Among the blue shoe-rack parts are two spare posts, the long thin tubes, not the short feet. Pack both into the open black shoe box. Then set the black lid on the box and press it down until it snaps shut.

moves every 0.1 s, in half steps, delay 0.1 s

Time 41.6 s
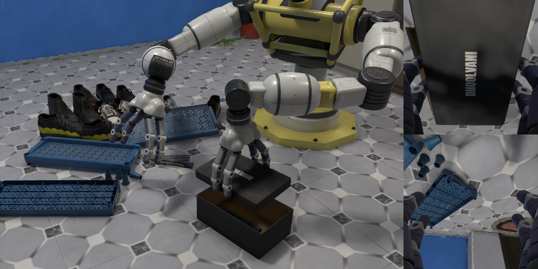C527 R431691596468589468571500430200t529387735i529613734m471612735r471387735e447636739 L536703560510599505571489569191t529609736i529392736m471392736r471608736e644616575

L494500435493496500500
L495502456
L495500471494498501500
hold
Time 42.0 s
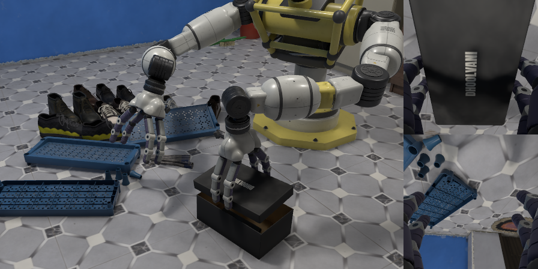C527 R431691596468589468571500430200t529387735i529613734m471612735r471387735e447636739 L535703550511599504570489571191t529609736i529392736m471392736r471608736e641615576

hold
L499500502
hold
L501502498
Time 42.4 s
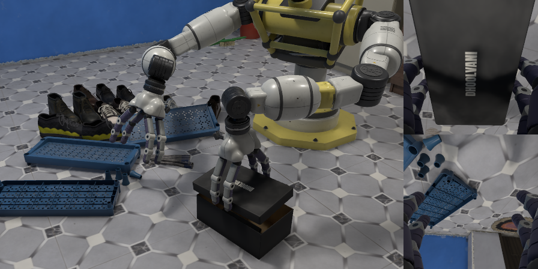C527 R431691596468589468571500430200t529387735i529613734m471612735r471387735e447636739 L535703549510599503570491571191t529609736i529392736m471392736r471608736e641615576

L498510499
L498520499498502499500
L498532499
L500534500
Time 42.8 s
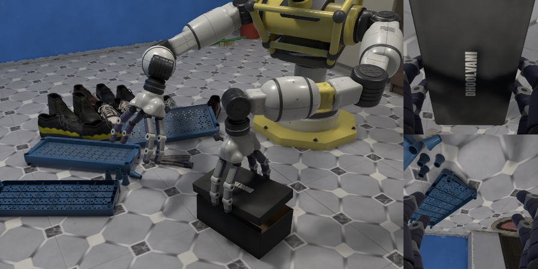C527 R431691596468589468571500430200t529387735i529613734m471612735r471387735e447636739 L535707549511599502570491571191t529609736i529392736m471392736r471608736e640617577

L504528500
L508518503499500502500
L512506500
L514502500e518496490
